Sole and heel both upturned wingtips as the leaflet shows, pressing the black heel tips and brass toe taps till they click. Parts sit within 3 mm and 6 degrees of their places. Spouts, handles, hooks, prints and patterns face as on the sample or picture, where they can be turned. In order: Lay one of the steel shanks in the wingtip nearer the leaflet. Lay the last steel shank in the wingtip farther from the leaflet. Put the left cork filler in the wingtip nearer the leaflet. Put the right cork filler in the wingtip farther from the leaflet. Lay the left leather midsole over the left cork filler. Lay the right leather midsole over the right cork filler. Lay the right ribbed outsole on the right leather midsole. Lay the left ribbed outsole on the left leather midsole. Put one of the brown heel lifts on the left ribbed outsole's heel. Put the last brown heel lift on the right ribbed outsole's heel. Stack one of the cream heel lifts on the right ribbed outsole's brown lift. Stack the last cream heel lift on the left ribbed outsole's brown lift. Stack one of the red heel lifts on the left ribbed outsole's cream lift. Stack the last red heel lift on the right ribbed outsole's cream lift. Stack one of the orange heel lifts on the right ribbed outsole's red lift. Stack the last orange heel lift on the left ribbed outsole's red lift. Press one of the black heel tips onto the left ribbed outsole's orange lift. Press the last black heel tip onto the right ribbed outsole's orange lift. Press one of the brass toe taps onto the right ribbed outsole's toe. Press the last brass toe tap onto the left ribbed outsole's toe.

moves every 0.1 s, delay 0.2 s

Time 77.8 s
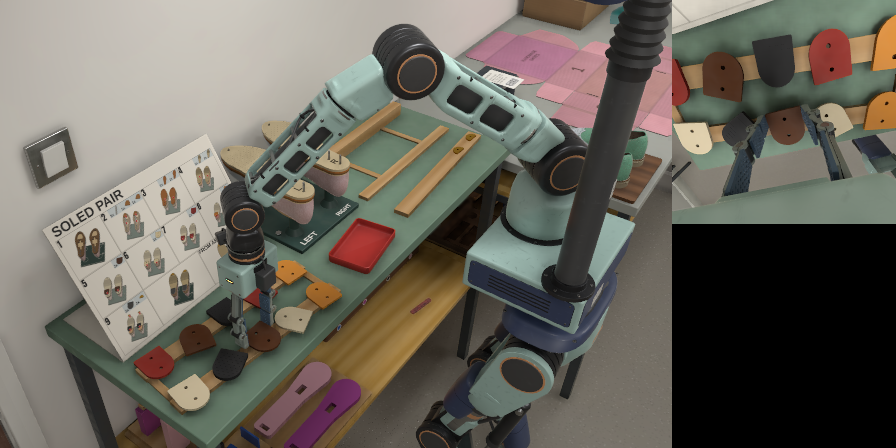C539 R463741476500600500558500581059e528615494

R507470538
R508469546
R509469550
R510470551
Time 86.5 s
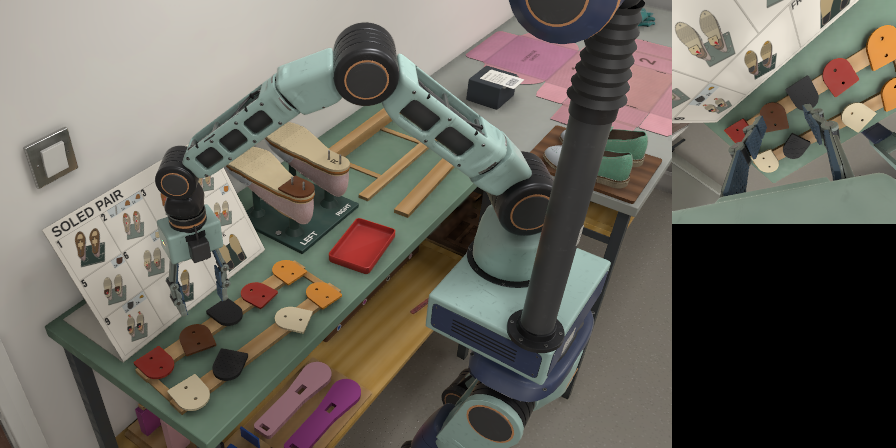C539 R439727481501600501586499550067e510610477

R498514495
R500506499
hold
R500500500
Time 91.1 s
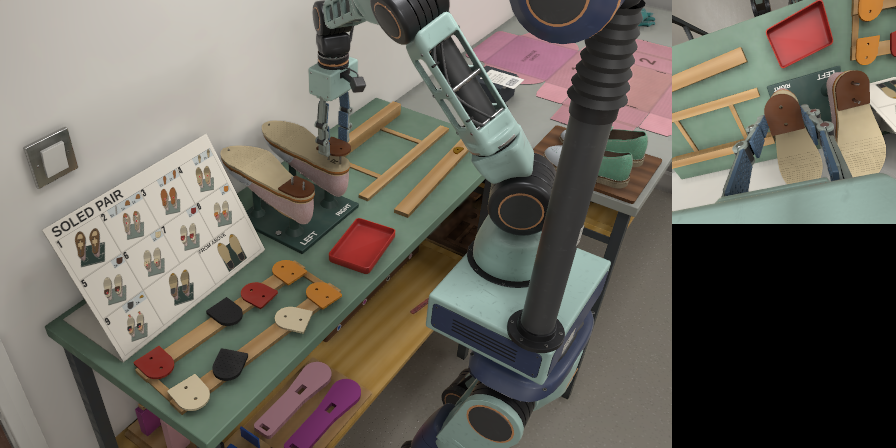C539 R499702578501600499440500420059e528597504

hold
R500502500
R499504499
R499505499
R500505500
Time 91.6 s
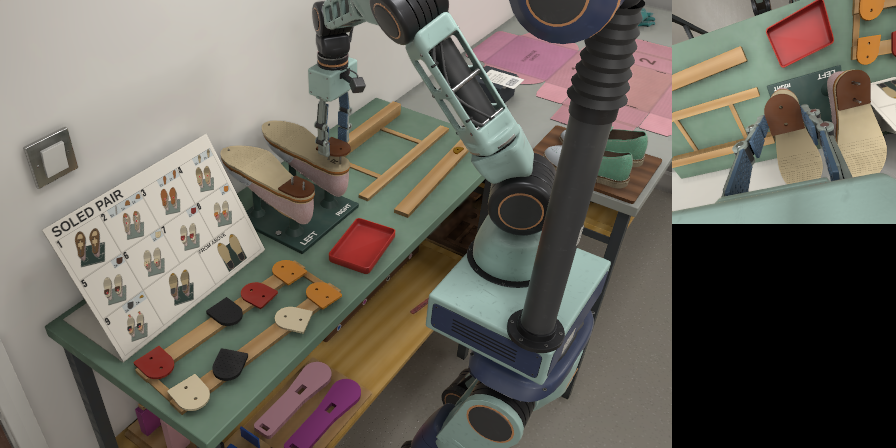C539 R499702578501600499440500420059e528597504

R500505500
R500505500
R500506500
R500506500
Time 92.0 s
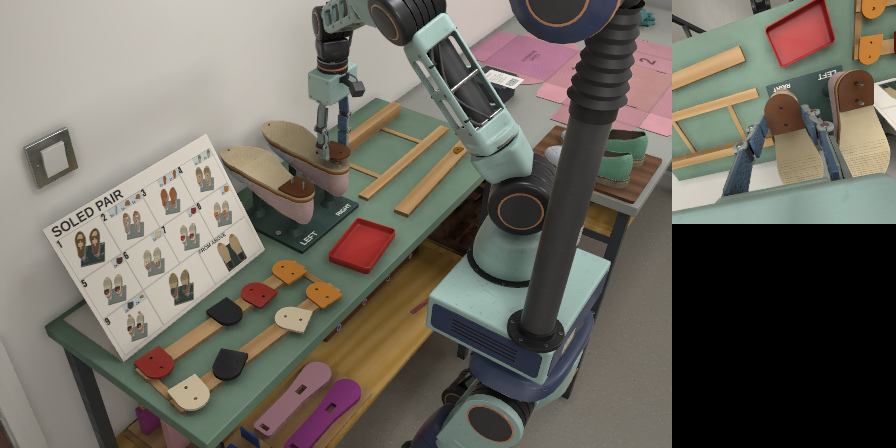C539 R499704578501600499440500420059e527598505

R500505500
R500505500
R501506500
R501506500
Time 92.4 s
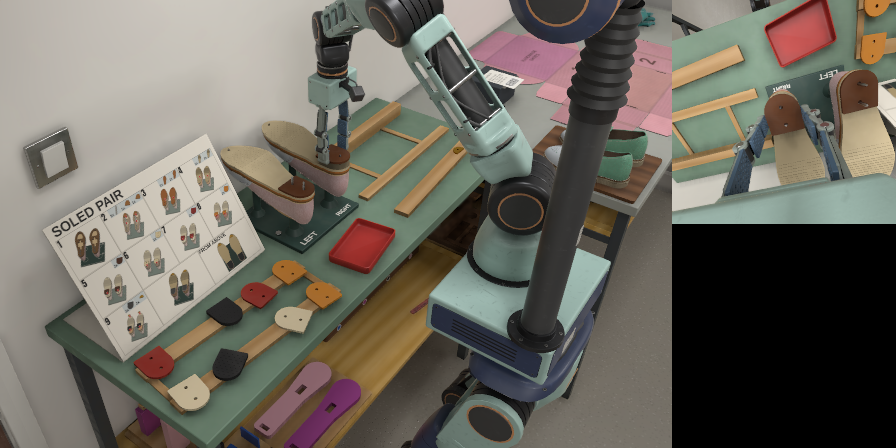C539 R499707578501600499440500420059e526598505

R500505500
R499505500
R500504500
R500502500
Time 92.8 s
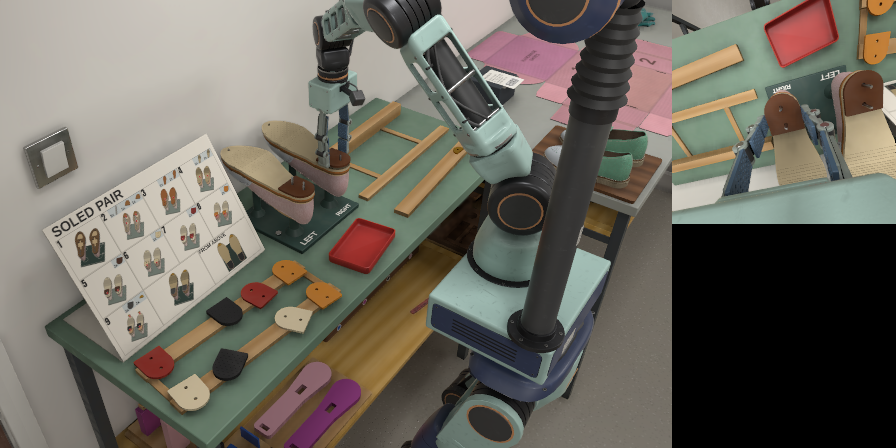C539 R499709578501600499440500420059e525599506

hold
hold
R500501500500500500510
R500501500500500500509
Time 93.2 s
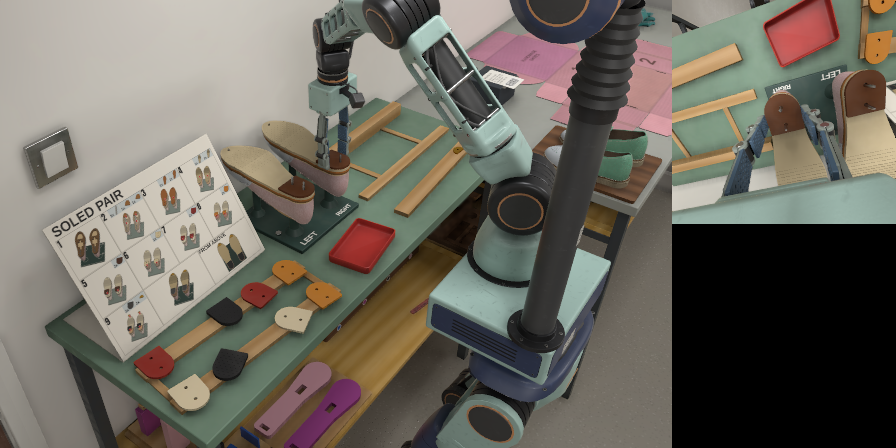C539 R499710578501600499440500420059e525599506

hold
hold
R500498500
R500494500
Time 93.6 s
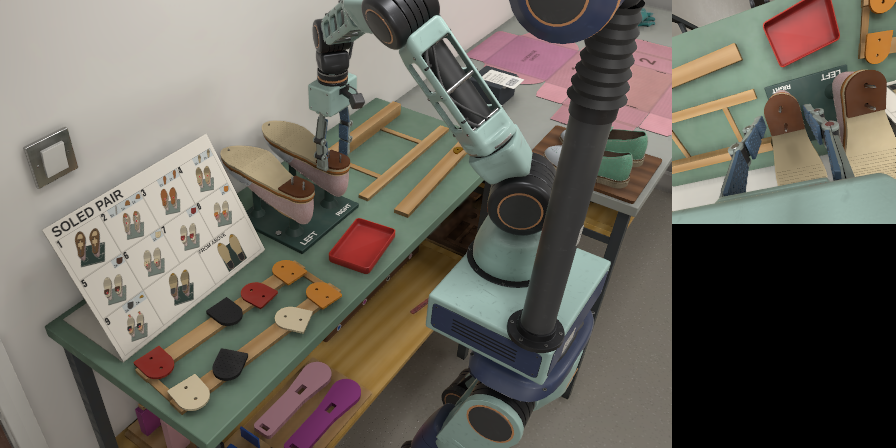C539 R499711578501600499440500420068e525599506

R500488500
R500480498500499500500
R498475494500498500508
R495478481500495500500
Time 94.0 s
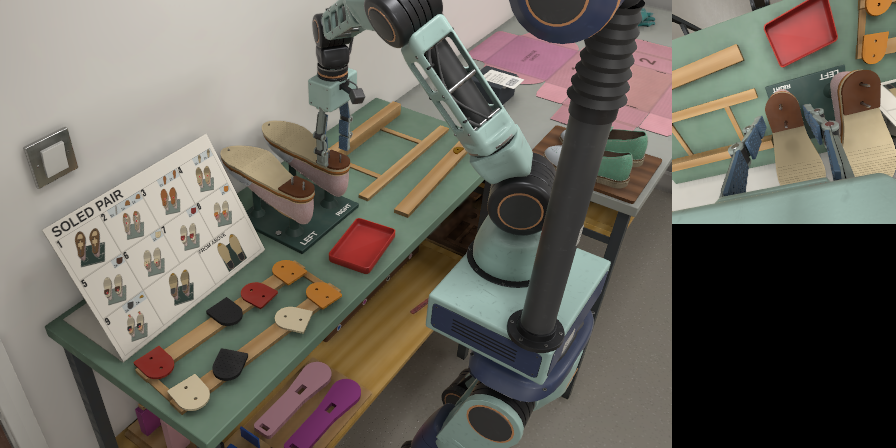C539 R499708578501600499440500420068e526598505

R492486467500490500500
R490493454500481500500
R488498448500473500500
R487500445499467500500
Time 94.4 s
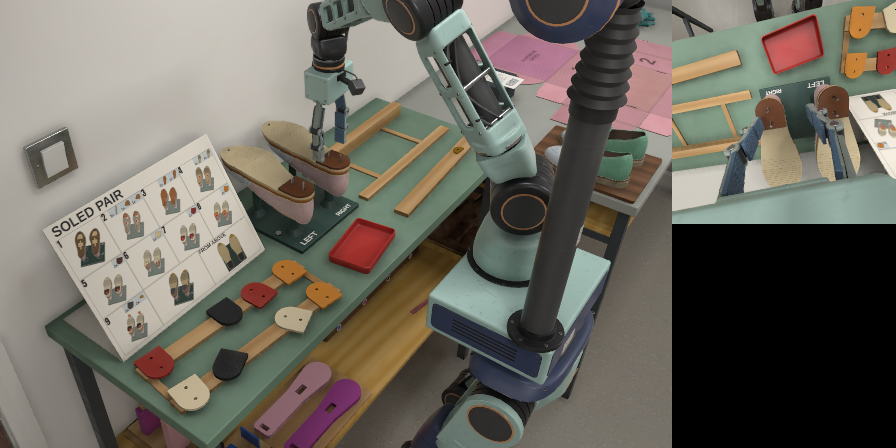C539 R497699570500600500447500415076e532593499

R487503444499465499500
R488508445500464500500
R488514446499464500500
R488521446499463500500
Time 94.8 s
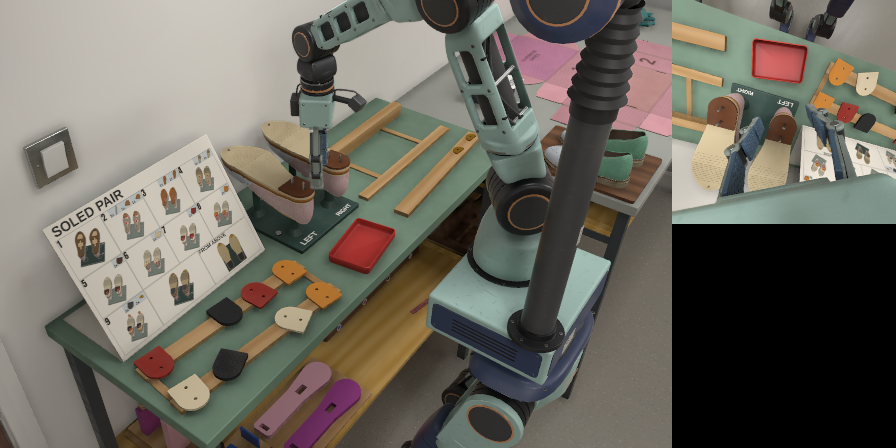C539 R492699546500600500492500400076e543586489

R488526449499463500500
R489529451499464500500
R490531453499464500500
R489532453500464500500
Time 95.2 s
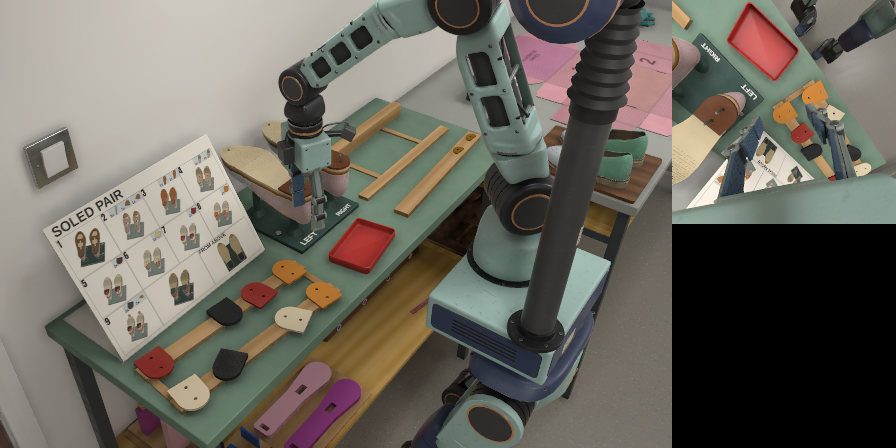C539 R487709520500600500552500415076e546585485

R489532453500465500500
R491532454499470500500
R491533459499477501500
R493532469499486501500
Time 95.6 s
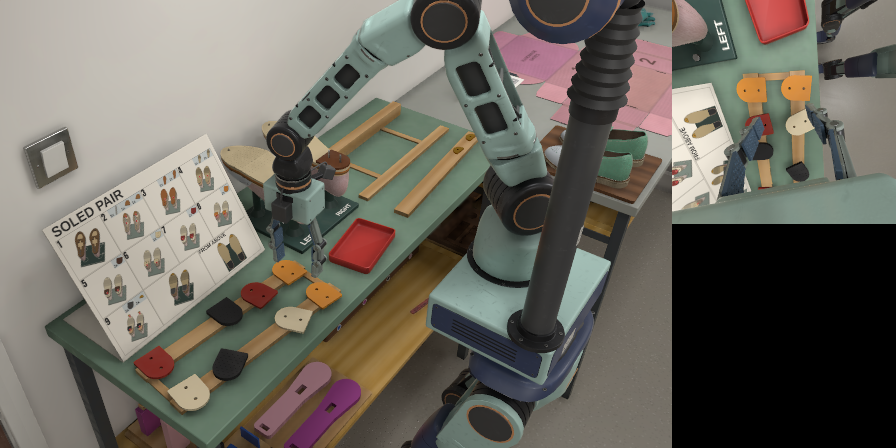C539 R483722502501600501586500449076e538588481

R496528480499494500500
R497521490499498500500
R499513496
R500505500
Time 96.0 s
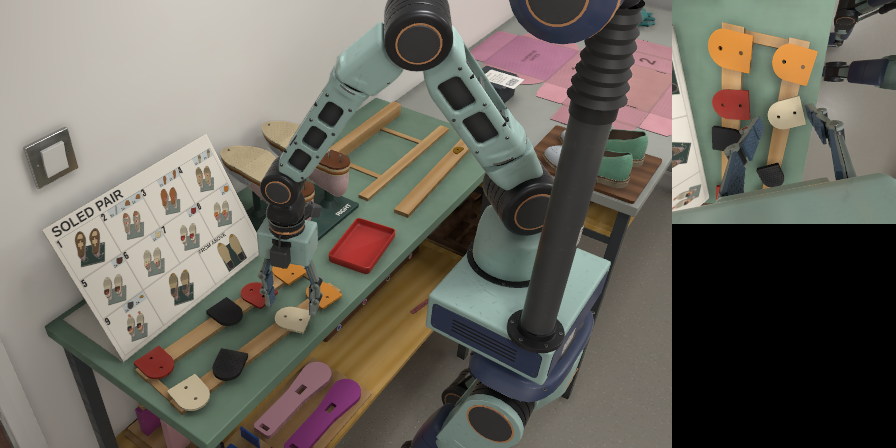C539 R480737487501600500596499472076e529594477

hold
R500500500500500501500
hold
hold
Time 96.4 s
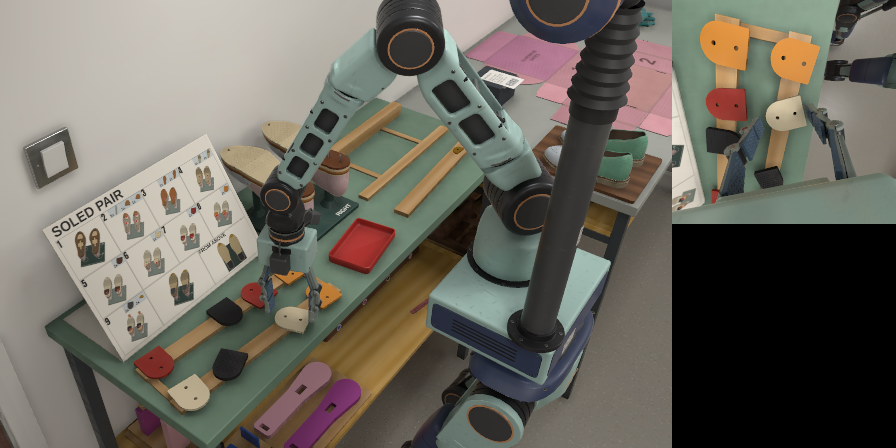C539 R480739487501600500596499472076e526596477

R500503500
R501506500
R501507500
R501507500500500500484
